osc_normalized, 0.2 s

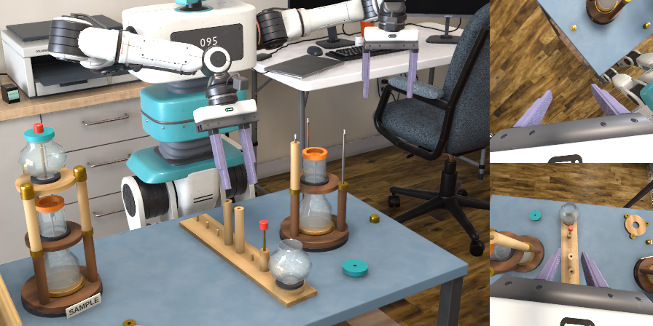R 534 -129 181, 42 -3 -91, -7 -100 0, 50. L 400 380 258, 0 0 -100, -55 -83 0, 100. Base. Camera 1709 -757 779, -81 44 -39, 49 87 -2

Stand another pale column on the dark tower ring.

[0.002, -0.016, -0.151, 0.002, -0.003, 0.005, 0.22, 0.000, 0.000, 0.000, 0.000, 0.000, 0.000, -0.55, 0.000, 0.000, 0.000]
